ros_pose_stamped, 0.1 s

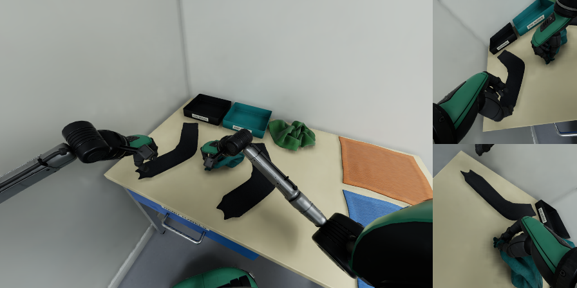R 495 -108 831, 1 0 -100, 87 50 1, 0, tips 16 38 125, 22 51 126, 7 52 126, -12 47 122, -28 49 109. L 479 96 926, 2 1 -100, -90 43 -2, 30, tips 15 -24 124, 21 -70 125, 4 -69 125, -12 -70 121, -28 -72 109. Base. Head -15 40. Camera 123 -22 1331, 68 -20 -71, -26 -97 2
right_pose: {position: {x: 0.4951, y: -0.1081, z: 0.8312}, orientation: {x: 0.502, y: 0.865, z: 0.004, w: 0.002}}
right_gripper: {position: 0.0000}
right_thumb: {thumb_x: 0.0156, thumb_y: 0.0383, thumb_z: 0.1252}
right_index: {index_x: 0.0220, index_y: 0.0515, index_z: 0.1260}
right_middle: {middle_x: 0.0073, middle_y: 0.0523, middle_z: 0.1259}
right_ring: {ring_x: -0.0121, ring_y: 0.0467, ring_z: 0.1220}
right_little: {little_x: -0.0276, little_y: 0.0488, little_z: 0.1087}
left_pose: {position: {x: 0.4788, y: 0.0961, z: 0.9259}, orientation: {x: -0.534, y: 0.846, z: -0.003, w: 0.009}}
left_gripper: {position: 0.0304}
left_thumb: {thumb_x: 0.0152, thumb_y: -0.0240, thumb_z: 0.1241}
left_index: {index_x: 0.0207, index_y: -0.0695, index_z: 0.1254}
left_middle: {middle_x: 0.0041, middle_y: -0.0694, middle_z: 0.1253}
left_ring: {ring_x: -0.0123, ring_y: -0.0698, ring_z: 0.1214}
left_little: {little_x: -0.0277, little_y: -0.0718, little_z: 0.1092}
base: {forward: 0.0000, left: 0.0000, turn_left: 0.000}
head: {pan: -0.263, tilt: 0.696}

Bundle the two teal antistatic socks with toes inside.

right_pose: {position: {x: 0.5031, y: -0.1169, z: 0.8574}, orientation: {x: 0.502, y: 0.865, z: 0.004, w: 0.002}}
right_thumb: {thumb_x: 0.0210, thumb_y: 0.0818, thumb_z: 0.1003}
right_index: {index_x: 0.0181, index_y: 0.0267, index_z: 0.1135}
right_middle: {middle_x: 0.0052, middle_y: 0.0400, middle_z: 0.1194}
right_ring: {ring_x: -0.0121, ring_y: 0.0473, ring_z: 0.1217}
right_little: {little_x: -0.0277, little_y: 0.0492, little_z: 0.1092}
left_pose: {position: {x: 0.4788, y: 0.0962, z: 0.9260}, orientation: {x: -0.534, y: 0.846, z: -0.003, w: 0.010}}
left_gripper: {position: 0.0299}
left_thumb: {thumb_x: 0.0146, thumb_y: -0.0244, thumb_z: 0.1240}
left_middle: {middle_x: 0.0045, middle_y: -0.0698, middle_z: 0.1255}
left_ring: {ring_x: -0.0122, ring_y: -0.0694, ring_z: 0.1213}
left_little: {little_x: -0.0276, little_y: -0.0715, little_z: 0.1094}
base: {forward: 0.0001, left: 0.0000, turn_left: 0.000}
